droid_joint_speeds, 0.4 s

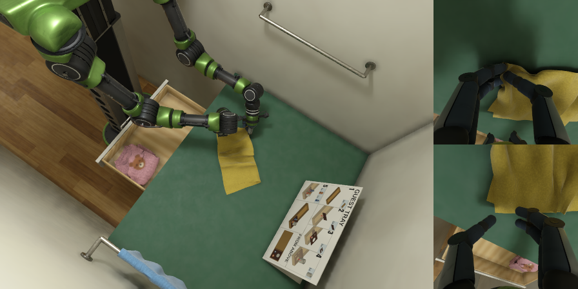R joints -23 22 80 41 -110 86, 516 38 860, 0 0 -100, 63 -78 0, 32, tips 0 -25 145, 12 24 147, -12 23 146. L joints -4 17 81 31 -70 129, 621 128 819, 1 -1 -100, 63 -78 2, 0, tips 0 4 141, 12 -7 145, -12 -7 144. Torso joints 638. Base. Camera 685 -501 2170, -10 33 -94, 85 51 9

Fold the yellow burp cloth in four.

[0.00, 0.00, 0.00, 0.00, 0.00, 0.00, 0.75, 0.000, 0.000, 0.000, 0.000, 0.000, 0.000, 0.000, 0.000, 0.000, 0.07, -0.07, 0.10, 0.02, -0.06, -0.04, 1.00, 0.000, 0.000, 0.000, 0.000, 0.000, 0.000, 0.000, 0.000, 0.000, 0.000, 0.000, 0.000, 0.000]
